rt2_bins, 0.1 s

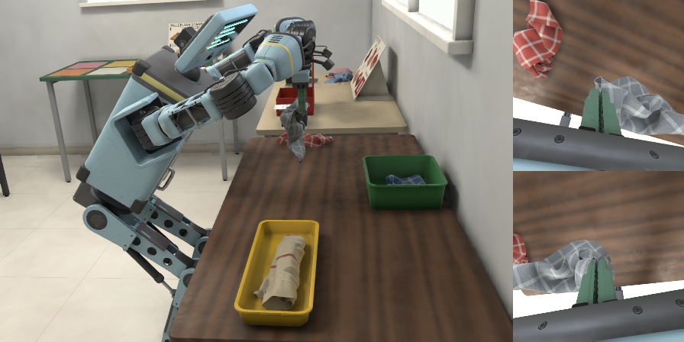R 525 -139 236, 0 12 -99, -1 -99 -12, 2. L 525 38 228, -1 1 -100, 10 -99 -1, 3. Base. Camera 582 -1757 645, -12 93 -35, 99 11 -6

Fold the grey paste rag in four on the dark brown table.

0 131 128 139 124 128 128 248 132 128 140 128 128 124 247 128 128 128
